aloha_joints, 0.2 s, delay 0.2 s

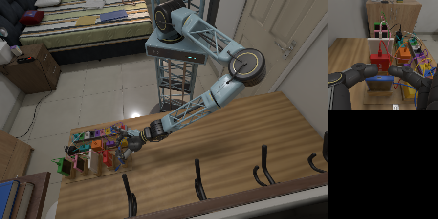R joints -55 88 -49 114 -83 12 -80, 680 -133 201, 42 -79 -45, -89 -45 -3, 19, tips 0 -22 158, 30 121 160, 0 20 160, -30 125 157. Torso joints 728. Camera 904 253 1016, -54 -21 -81, -31 95 -4
[-0.954, 1.532, -0.851, 1.990, -1.440, 0.203, -1.392, 0.12, 0.000, -0.022, 0.158, 0.030, 0.121, 0.160, 0.000, 0.020, 0.160, -0.030, 0.125, 0.157, 0.728]

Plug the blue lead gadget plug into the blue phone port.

[-0.745, 1.304, -0.679, 1.952, -1.141, 0.360, -1.807, 0.12, 0.000, -0.022, 0.158, 0.030, 0.125, 0.156, 0.000, 0.021, 0.160, -0.030, 0.124, 0.157, 0.728]
